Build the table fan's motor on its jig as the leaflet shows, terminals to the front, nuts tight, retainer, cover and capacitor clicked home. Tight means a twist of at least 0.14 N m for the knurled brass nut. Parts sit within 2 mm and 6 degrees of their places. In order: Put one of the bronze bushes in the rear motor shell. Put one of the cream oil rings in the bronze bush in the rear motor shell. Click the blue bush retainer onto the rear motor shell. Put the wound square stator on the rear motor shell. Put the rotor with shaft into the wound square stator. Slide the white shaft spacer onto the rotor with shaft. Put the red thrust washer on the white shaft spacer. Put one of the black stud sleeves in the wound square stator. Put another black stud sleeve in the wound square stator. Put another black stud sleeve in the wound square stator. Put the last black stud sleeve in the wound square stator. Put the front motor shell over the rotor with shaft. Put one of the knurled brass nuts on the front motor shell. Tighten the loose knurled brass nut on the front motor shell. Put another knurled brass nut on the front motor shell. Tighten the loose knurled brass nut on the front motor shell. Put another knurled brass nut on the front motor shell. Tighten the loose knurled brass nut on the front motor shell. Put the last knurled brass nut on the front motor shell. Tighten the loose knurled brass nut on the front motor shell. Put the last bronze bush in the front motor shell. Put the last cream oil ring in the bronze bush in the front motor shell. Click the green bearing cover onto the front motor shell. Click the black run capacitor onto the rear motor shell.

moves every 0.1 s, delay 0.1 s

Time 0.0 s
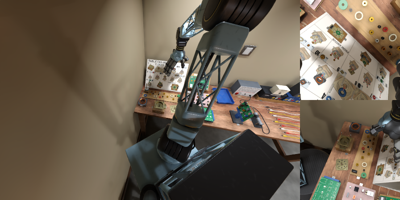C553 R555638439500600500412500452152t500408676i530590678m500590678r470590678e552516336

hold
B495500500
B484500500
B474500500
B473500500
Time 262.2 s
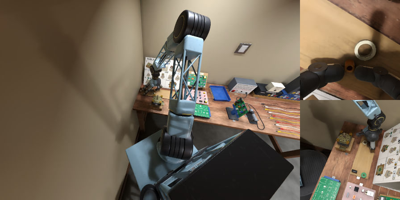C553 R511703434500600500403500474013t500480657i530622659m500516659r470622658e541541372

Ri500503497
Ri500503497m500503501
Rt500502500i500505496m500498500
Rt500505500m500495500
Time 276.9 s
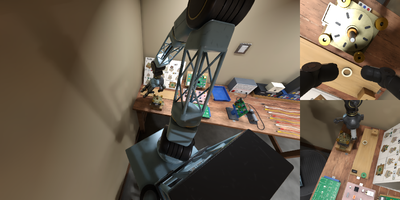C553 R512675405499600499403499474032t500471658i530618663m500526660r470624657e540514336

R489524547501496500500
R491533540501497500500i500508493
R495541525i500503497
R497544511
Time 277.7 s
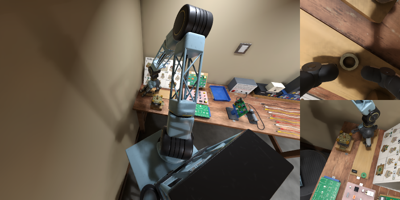C553 R508700425499600499405499470032t500471658i530624657m500526660r470624657e539536367

hold
hold
R500501500
R500506500
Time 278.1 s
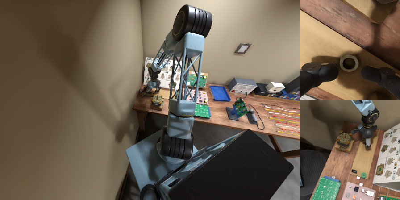C553 R508701425499600499405499470032t500471658i530625657m500526660r470624657e539536368

R500511500500499499500
R500512501
R500510501
R500506500
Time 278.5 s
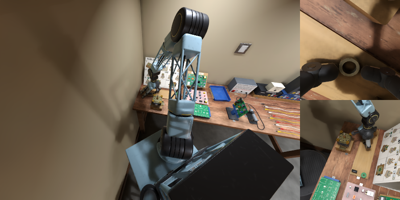C553 R508705425500600499405500469032t500471658i530625657m500526660r470624657e538538370

hold
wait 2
Rt500502500m500498500
Rt500505500m500495500
Rt500505500m500495500
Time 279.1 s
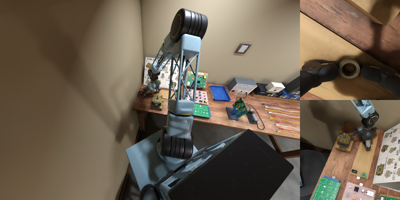C553 R508706425500600499405500469032t500471658i530625657m500526660r470624657e537539371

Rt500504500m500495500
Rt500500499i500499501m500497498
Rt500501498i500494505m500494497r500496504
R500498500i500493506r500493506
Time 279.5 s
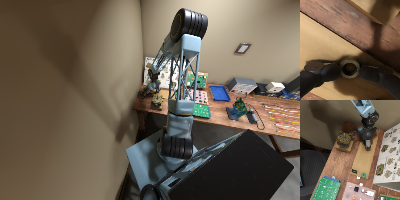C553 R508705425500600499405500469026t500474658i530624657m500523660r470624657e537539371

R500484498t500503498i500492506r500493506
R501467495i500492506r500492506
R503458486501503500500i500492506r500492506
R505457477500506500500i500492505r500492506
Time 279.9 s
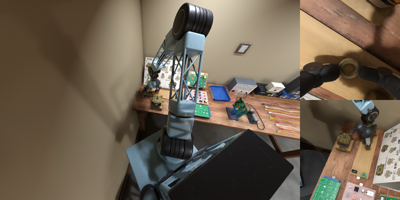C553 R508696424500600500405500469026t500473658i530615665m500522660r470615665e538535366

R507458470500507500500i500492505r500492505
R508459467500507500500i500492505r500496503
R508461466499507500500i500492504r500498501
R507461466499507500500i500494503r500498501
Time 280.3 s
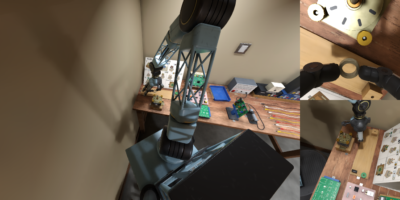C553 R511679411500600501402501479026t500473658i530605671m500522660r470608670e539521348

R507461467499507500500r500499500
R508462466499507500500r500498501
R508472465499507500500r500497502
R508486467499507500500
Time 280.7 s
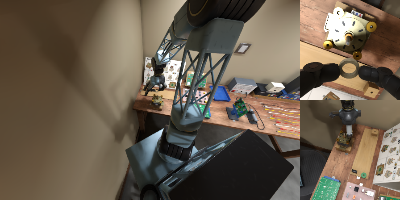C553 R514663397500600501401501489026t500473658i530601673m500522660r470606671e537509325

R505511479499505501500
R501531492
R500536499
R500527500
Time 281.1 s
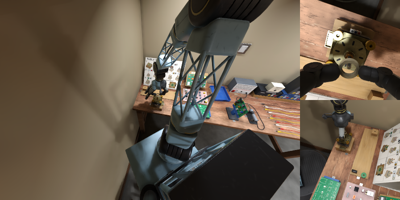C553 R515670389499600500400499495026t500473658i530600673m500522660r470603673e536508320

R500514499
hold
hold
hold
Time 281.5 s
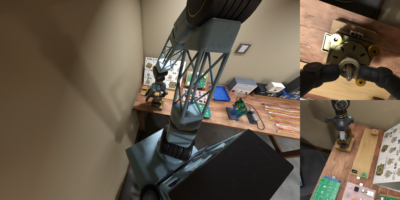C553 R516675389500600500400500495026t500473658i530600673m500522660r470603673e537510327

hold
hold
R500502500
R499505500
R499506500
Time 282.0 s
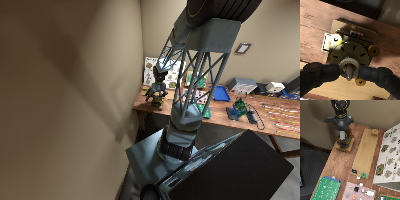C553 R516675389500600500400500495026t500473658i530600673m500522660r470603673e537510328

R500505500500500499500e503503506
R500504500e503502505
R500504500e501502504
R500505500e500502504
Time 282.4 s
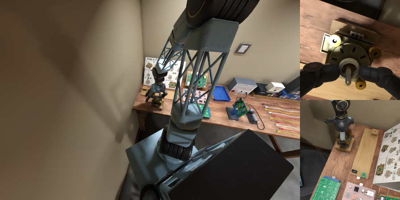C553 R515677390500600500400500495026t500473658i530600673m500522660r470603673e538511330

R500505499e500502505
R500505500e500502505
R500504500e500502504
R500503500e500501503
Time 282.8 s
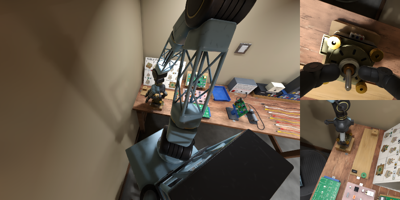C553 R515679389500600500400500495026t500473658i530600673m500522660r470603673e538512332

Re500500501
hold
hold
Rm500496499r500501499
Rt500502499m500498499
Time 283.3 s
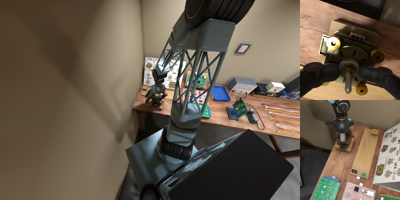C553 R515680389500600500400500495026t500473658i530600673m500522660r470603673e538513333

Rt500499500m500500499r500500501
Rm500501500
Rr500499501
Rt500498500i500504498m500503500r500503498
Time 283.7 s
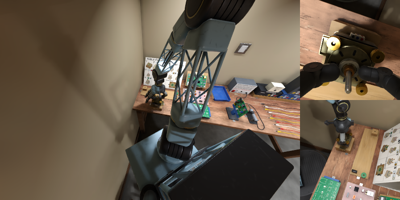C553 R515680389500600500400500495027t500473658i530600673m500523660r470604673e538513333

Rt500497500i500513492m500504500r500512492
Rt500498500i500516490m500504500r500514490
Ri500515490r500514490
Ri500511492r500509492
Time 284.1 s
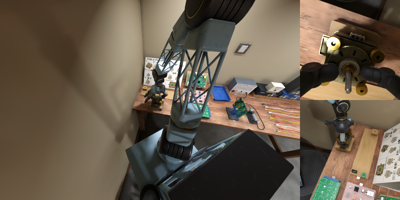C553 R515680389500600500400500495032t500471658i530611667m500526660r470613666e538513333

Ri500508493r500509492
R500488500i500506495r500509492
R500470500r500509492
R503455502r500505496
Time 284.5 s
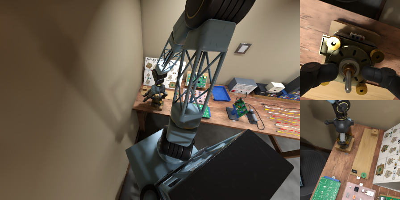C553 R515679389500600500400500495034t500470657i530622658m500527660r470619662e538512331

R508450505r500504496
R520460513499497500500r500502498
R534477523499493500500r500501499
R544492531499490500500
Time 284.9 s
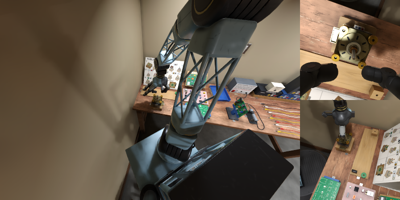C553 R519660392501600501400501493034t500470658i530625657m500527660r470625657e537506315

R548500533499490500500
R548502532500490500500
R548502531500490500500
R548502532501491500500
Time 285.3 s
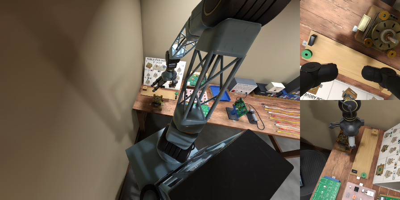C553 R538658405500600499402500479034t500470658i530625657m500527660r470625657e546509322

R548502532501491499500
R547504531501490499500
R546507531500489499500
R538519526500491499500
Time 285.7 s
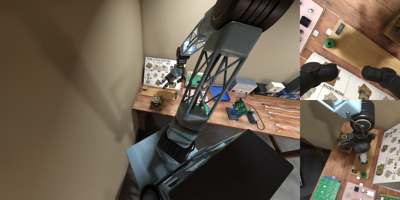C553 R558659418500600499406499465034t500470658i530625657m500527660r470625657e557515331

R526535518
R513549509501499500500
R505555503
R500555500
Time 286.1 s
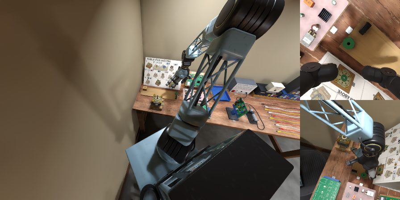C553 R570672426499600499410499457034t500470658i530625657m500527660r470625657e567524343

R498553499e509524528
R498545499e507522524
R499535499e504517519
R498520499e501510512
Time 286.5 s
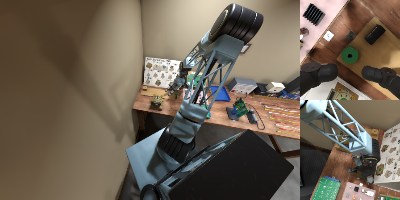C553 R571694426499600499410499457034t500470658i530625657m500527660r470625657e572535354

R499509499e500504505
Re500500501
hold
hold
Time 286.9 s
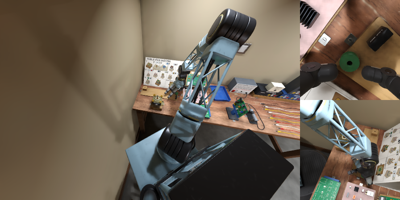C553 R570700426499600500410499457034t500470658i530625657m500527660r470625657e572537358

R500503500
R500509500
R500512500
R500511500
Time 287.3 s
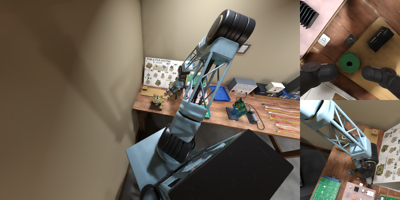C553 R570701426499600500410499457034t500470658i530625657m500527660r470625657e572538359

R500506500
hold
hold
hold
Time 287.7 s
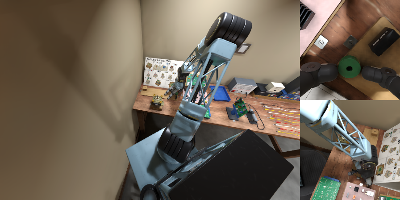C553 R570704426499600500410499457034t500470658i530625657m500527660r470625657e573540361

Rt500504500m500496500
Rt500505500m500495500
Rm500495500
Rt500503500m500495500
Rt500499500i500499501m500498499r500499501
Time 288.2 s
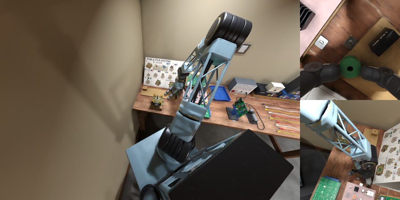C553 R570704426499600500410499457028t500473658i530625657m500524660r470625657e573540361

Rt500501498i500495504m500495497r500496504
Rt500503498i500493506m500492496r500493506
Ri500492506r500492507
R500489500t500505498i500492506m500492497r500490508
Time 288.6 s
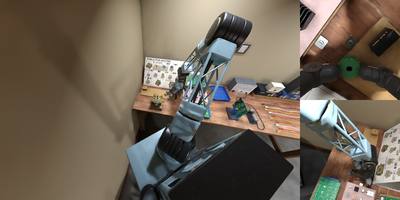C553 R570704426499600500410499457027t500473658i530620661m500523660r470619662e573540361

R500471500i500492506r500493505
R499454499t500506498i500492505r500494504
R497446497i500492505r500496503
R491450489i500492505r500495503
